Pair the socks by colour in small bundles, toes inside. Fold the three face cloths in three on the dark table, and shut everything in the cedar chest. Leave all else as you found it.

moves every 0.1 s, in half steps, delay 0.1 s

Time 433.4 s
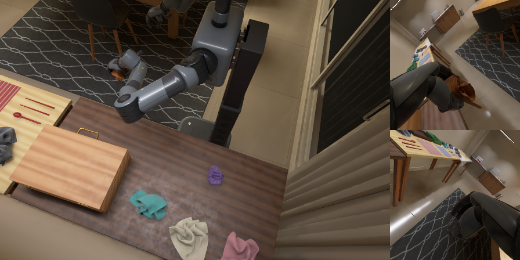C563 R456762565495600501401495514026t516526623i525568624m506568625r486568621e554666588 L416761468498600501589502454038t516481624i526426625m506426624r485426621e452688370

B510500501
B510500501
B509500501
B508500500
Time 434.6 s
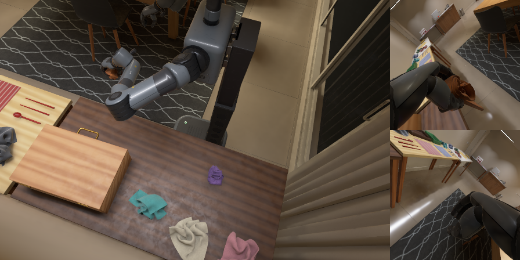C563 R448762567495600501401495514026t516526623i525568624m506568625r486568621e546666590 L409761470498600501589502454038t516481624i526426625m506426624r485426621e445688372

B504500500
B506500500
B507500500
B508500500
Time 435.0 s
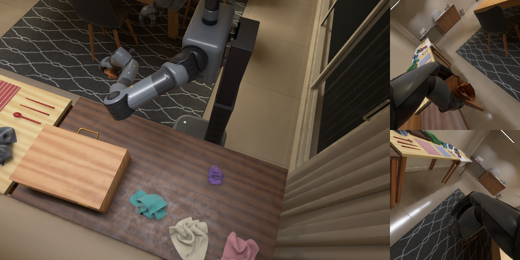C563 R446762568495600501401495514026t516526623i525568624m506568625r486568621e544666591 L406761471498600501589502454038t516481624i526426625m506426624r485426621e443688373

B509500500
B510500500
B511500500
B512500502
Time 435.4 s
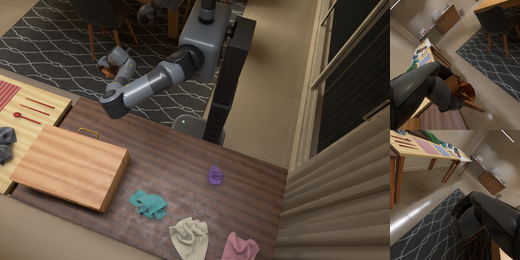C563 R443762569495600501401495515026t516526623i525568624m506568625r486568621e541666592 L403761473498600501588502453038t516481624i526426625m506426624r485426621e439688374

B512500504
B512500505
B511500504
B509500502
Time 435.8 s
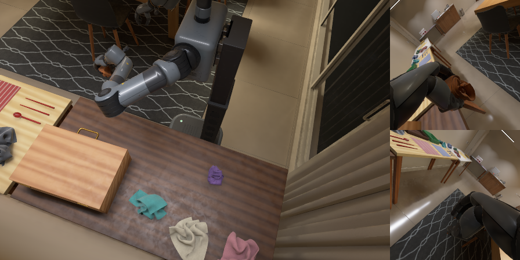C563 R438762570495600501401495514026t516526623i525568624m506568625r486568621e536666593 L398761474498600501589502454038t516481624i526426625m506426624r485426621e435688375

B507500501
B506500500
B505500500
B503500500
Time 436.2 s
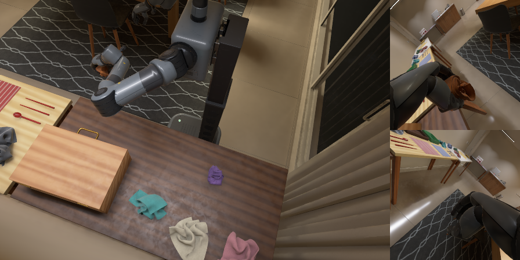C563 R435762571495600501401495514026t516526623i525568624m506568625r486568621e533666594 L395761474498600501589502454038t516481624i526426625m506426624r485426621e432688376

B501500500
B501500499
B501500499
B503500499
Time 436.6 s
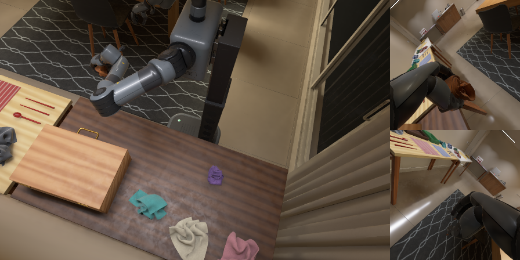C563 R434762571495600501401495514026t516526623i525568624m506568625r486568621e532666594 L395761474498600501589502454038t516481624i526426625m506426624r485426621e431688376

B505500499
B508500499
B509500499
B509500499
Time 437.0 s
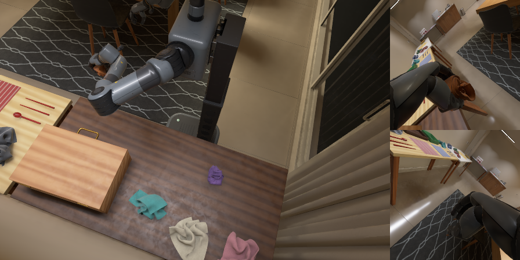C563 R431762572495600501401495514026t516526623i525568624m506568625r486568621e528666595 L391761475498600501589502454038t516481624i526426625m506426624r485426621e428688377

B509500499
B508500499
B507500499
B505500499
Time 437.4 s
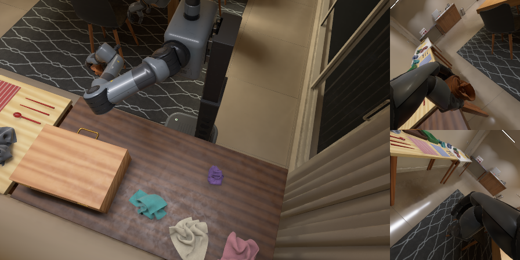C563 R428762573495600501401495514026t516526623i525568624m506568625r486568621e525666596 L388761476498600501589502454038t516481624i526426625m506426624r485426621e425688378

B504500500
hold
B500500502
B500500504
